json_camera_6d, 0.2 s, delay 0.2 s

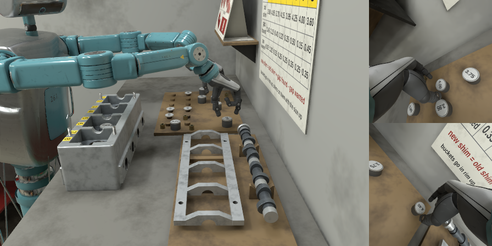R 141 -37 1039, 6 92 38, 98 -12 13, 27, tips 15 18 124, 16 76 125, 6 43 74. L 119 -137 1287, 6 92 38, -94 18 -29, 27, tips 15 -18 124, 15 -76 125, 6 -44 74. Base. Camera 430, -4 -93 -38
{"right": {"position": [0.141, -0.037, 1.039], "rotation": [-0.162, -0.363, 0.918, 0.985, -0.117, 0.128], "gripper": 0.027, "thumb": [0.015, 0.018, 0.124], "index": [0.016, 0.076, 0.125], "middle": [0.006, 0.043, 0.074]}, "left": {"position": [0.119, -0.137, 1.287], "rotation": [0.332, 0.341, -0.880, -0.942, 0.177, -0.287], "gripper": 0.027, "thumb": [0.015, -0.018, 0.124], "index": [0.015, -0.076, 0.125], "middle": [0.006, -0.044, 0.074]}, "base": [0.000, 0.000, 0.000]}

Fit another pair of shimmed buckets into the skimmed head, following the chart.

{"right": {"position": [0.142, -0.020, 1.057], "rotation": [-0.163, -0.363, 0.918, 0.985, -0.116, 0.129], "gripper": 0.017, "thumb": [0.015, 0.027, 0.124], "index": [0.016, 0.068, 0.125], "middle": [0.006, 0.043, 0.073]}, "left": {"position": [0.125, -0.114, 1.288], "rotation": [0.331, 0.341, -0.880, -0.942, 0.176, -0.286], "gripper": 0.018, "thumb": [0.015, -0.026, 0.124], "index": [0.015, -0.068, 0.125], "middle": [0.006, -0.044, 0.074]}, "base": [0.000, 0.000, 0.000]}
